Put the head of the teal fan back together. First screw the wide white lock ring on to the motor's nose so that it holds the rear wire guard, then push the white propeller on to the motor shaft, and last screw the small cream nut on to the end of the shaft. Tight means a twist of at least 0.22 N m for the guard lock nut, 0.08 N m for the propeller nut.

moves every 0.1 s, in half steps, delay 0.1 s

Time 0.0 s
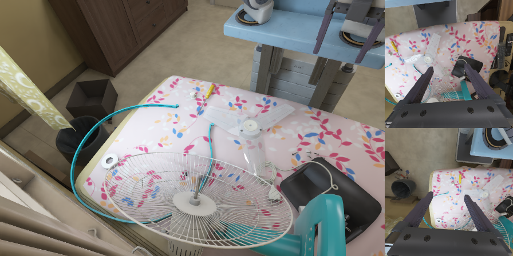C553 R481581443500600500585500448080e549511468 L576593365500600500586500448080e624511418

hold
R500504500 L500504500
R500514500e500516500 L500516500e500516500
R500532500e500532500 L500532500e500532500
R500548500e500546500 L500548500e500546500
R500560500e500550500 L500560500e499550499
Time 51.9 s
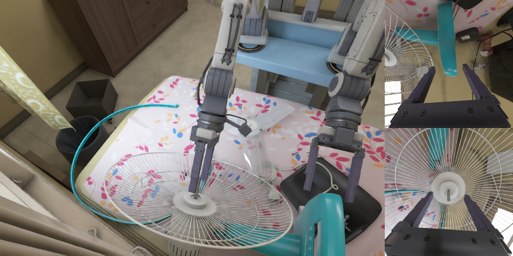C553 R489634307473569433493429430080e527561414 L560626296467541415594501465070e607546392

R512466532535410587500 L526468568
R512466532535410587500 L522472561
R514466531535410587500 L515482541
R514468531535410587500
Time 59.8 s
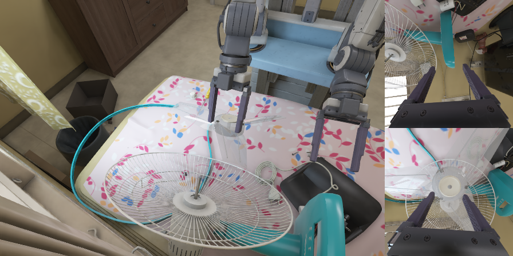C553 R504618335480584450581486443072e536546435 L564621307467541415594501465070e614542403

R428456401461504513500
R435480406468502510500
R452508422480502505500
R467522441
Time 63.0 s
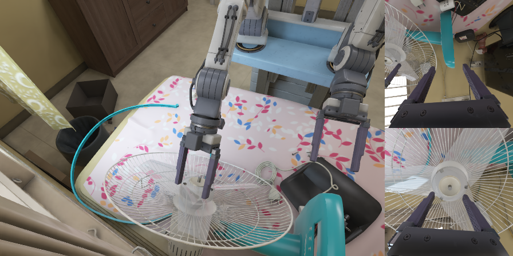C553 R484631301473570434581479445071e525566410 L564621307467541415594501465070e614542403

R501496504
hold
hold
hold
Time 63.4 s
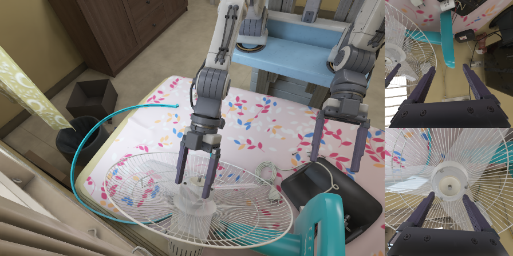C553 R484631301473570434581479445071e525566410 L564621307467541415594501465070e614542403

hold
hold
hold
hold
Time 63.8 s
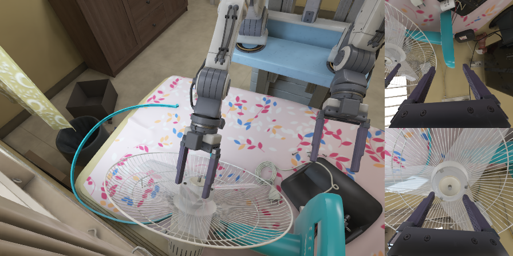C553 R484631301473570434581479445071e525566410 L564621307467541415594501465070e614542403

hold
hold
R500496503500500500510
hold
hold
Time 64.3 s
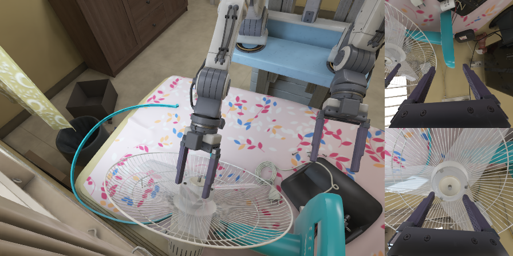C553 R484630301473569433581479445080e525565410 L564621307467541415594501465070e614542403

hold
R504494507
R509478522
R516460539
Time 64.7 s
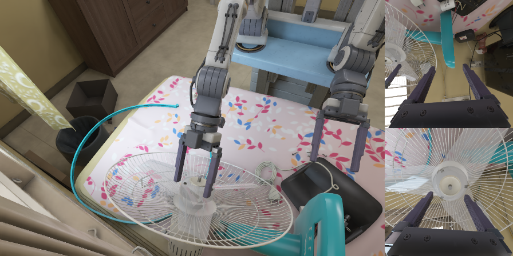C553 R485629303473570434581479445080e526564411 L564621307467541415594501465070e614542403

R521446556501500499500
R523444574503502497500 L497500500499500501495
R517456594507502493500 L489498497500504503500
R510476617515504490494 L476500494500508506488
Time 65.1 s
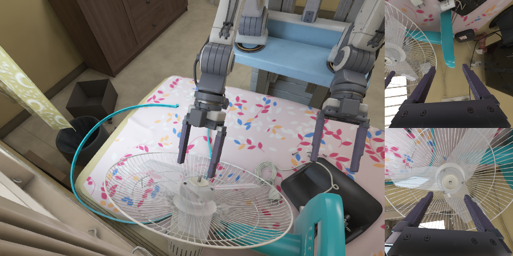C553 R488620314473571435580479444080e529554422 L564621307467540415593502464065e614542403

R499504635522506486500 L467502490502512509500
R492524647527510482496 L459506491502516511490
R487536651530510479500 L455508492504518513500
R487538654531510481496 L452512494506520513488
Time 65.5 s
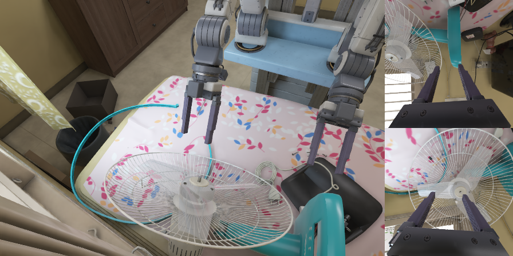C553 R488622338478581446575479438070e531547436 L557622305457539418590507457047e612543399

R487538654532510479500 L449516497508522512500
R487538656534512481496 L450522501511524512489
R485538655534512481500 L452528506513524512500
R487538656535512482496 L454532509516522509490
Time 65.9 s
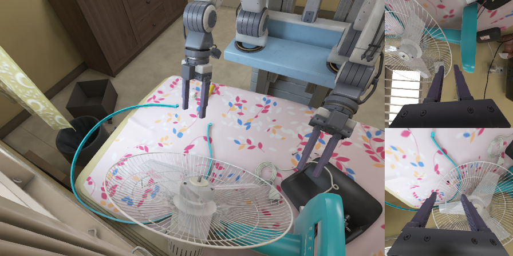C553 R486629365485592463569483430062e532544446 L549625305444540427582517446024e609545394

R487538656535512482500 L460536512518522508500
R487538656534512484496 L467538514518520505494
R485536655534512484500 L474538515520518504500
R486540652532512485497 L479536516518516502495
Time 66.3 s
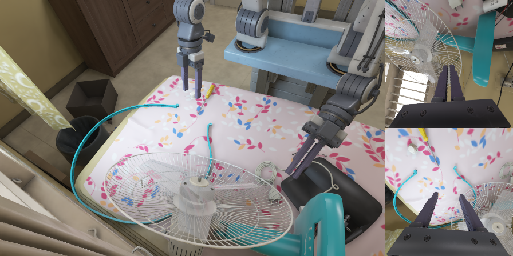C553 R484635392493598482562490423054e533542453 L542632307434545439575526439005e607547388

R486548647529512488500 L485530513515514502500
R488562634526510490500 L490526509511510501500
R491580613520508493500
R492586587514506495500 L497506503
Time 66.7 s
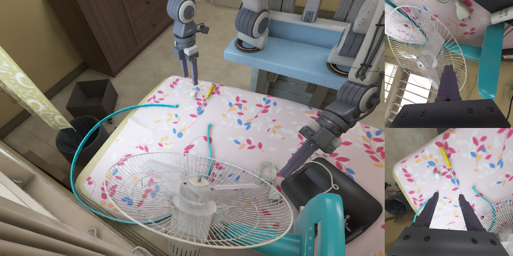C553 R482645415499600497557498418051e531542455 L540636309430549447570531436000e606549385

R494580559
R497558535
R499534517
hold
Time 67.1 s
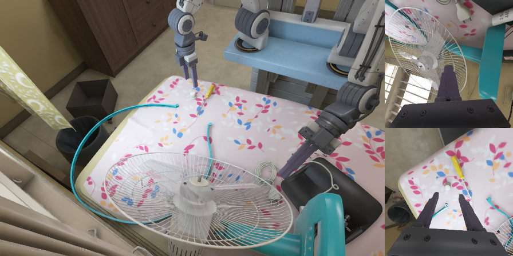C553 R481657423500600500556500417051e526543453 L540636309430549448570531436000e606549385

hold
hold
R499522501 L486510491
R499544501 L471520480
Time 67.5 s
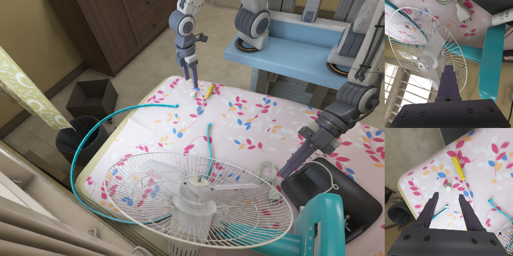C553 R481658423500600500556500417051e525544453 L540637309430549448570531436000e606549384

R497564503 L456532469
R500568503 L454534466
R500560503 L455532468
R501550501 L461528471
